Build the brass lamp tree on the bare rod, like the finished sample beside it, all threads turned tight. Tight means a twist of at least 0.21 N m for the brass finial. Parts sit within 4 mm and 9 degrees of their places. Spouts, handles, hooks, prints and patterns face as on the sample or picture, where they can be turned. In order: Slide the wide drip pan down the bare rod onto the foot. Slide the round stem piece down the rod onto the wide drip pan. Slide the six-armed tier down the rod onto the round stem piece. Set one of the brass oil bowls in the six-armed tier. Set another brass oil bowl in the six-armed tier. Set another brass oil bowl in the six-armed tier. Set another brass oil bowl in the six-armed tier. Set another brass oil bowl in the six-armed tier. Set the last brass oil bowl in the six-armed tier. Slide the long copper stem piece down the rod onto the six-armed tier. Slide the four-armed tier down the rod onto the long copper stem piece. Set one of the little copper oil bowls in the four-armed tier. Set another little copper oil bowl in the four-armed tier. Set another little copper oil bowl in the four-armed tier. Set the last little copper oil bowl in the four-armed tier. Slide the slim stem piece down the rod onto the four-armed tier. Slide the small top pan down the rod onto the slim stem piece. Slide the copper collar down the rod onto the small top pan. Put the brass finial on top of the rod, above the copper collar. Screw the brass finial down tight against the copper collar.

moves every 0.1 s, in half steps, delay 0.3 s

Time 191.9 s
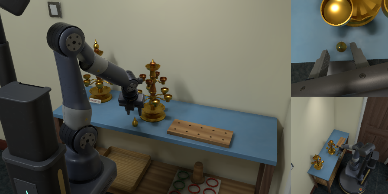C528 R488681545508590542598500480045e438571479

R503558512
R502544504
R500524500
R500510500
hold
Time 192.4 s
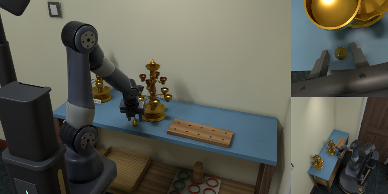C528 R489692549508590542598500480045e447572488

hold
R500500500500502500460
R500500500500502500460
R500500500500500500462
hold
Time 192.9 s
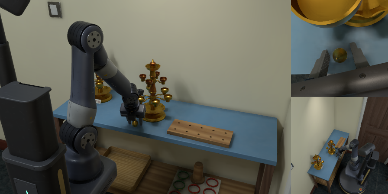C528 R489696549508590542598500480043e450573491

hold
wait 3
R501486498
R500466497
R501440496500498500500
R503416492
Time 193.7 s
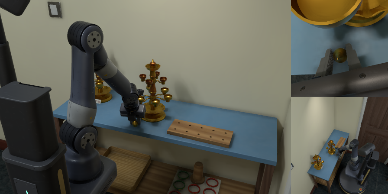C528 R489696549509590542598500479027e450573491

R506400489500496500500
R508396486500494500500
R511394488500494500500
R512394494500492500500
R515394504500492500500
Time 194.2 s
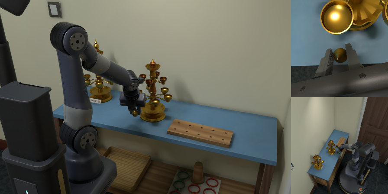C528 R489675547508590542598500482027e434571476

R519396512500492500500
R521398518500492500500
R522400524500492500500
R524402531500492500500
R526402535500492500500
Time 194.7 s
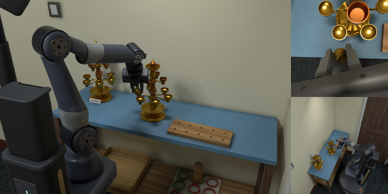C528 R493649547505590542599500488027e427571470

R528404539502490501500
R531410546502488501500
R535426554500486500500
R538446559500484500500
R538478559502484501500
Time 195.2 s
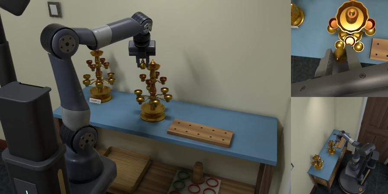C528 R500619556501591542600500497027e437571478

R534510548503488500500
R520524530501492498500
R507524510
R502514501
R500504500
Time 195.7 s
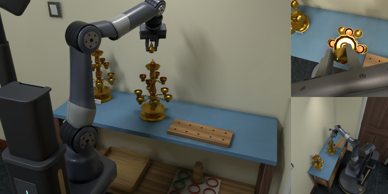C528 R510612571495591542599500510027e451573491

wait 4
R500498497
hold
hold
hold
R498510499
R498520499
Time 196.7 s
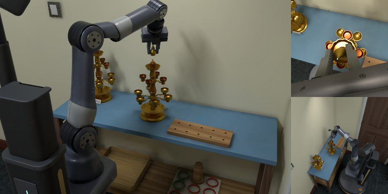C528 R510615571496591542599500511027e451573491

R498522499
R498520499
R500520500
R500518500
R500512497
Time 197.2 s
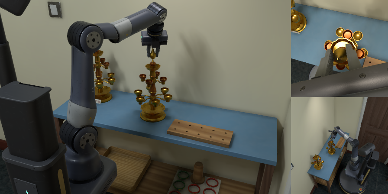C528 R510619571495591542599500511027e450572490

R500506497500500500515
hold
hold
hold
hold
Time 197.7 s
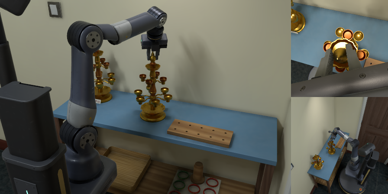C528 R510622572495590542599500511032e450572490

hold
R501498498496500499500
R501498498488498499500
R500500497481496498500
R501502496472496497500
R502502494468496496500
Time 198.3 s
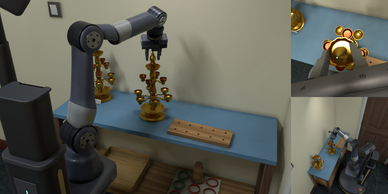C528 R510622571496592540599500511042e450572490

R502502494466496495500
R501500496469496494500
R501500496472496497500
R501500496480496497500
R500500497488498499500
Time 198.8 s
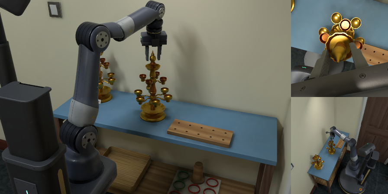C528 R510623570498599514599500515042e455575498

R500500497496498499500
R500500497498500499500
hold
hold
R500498500500500500478
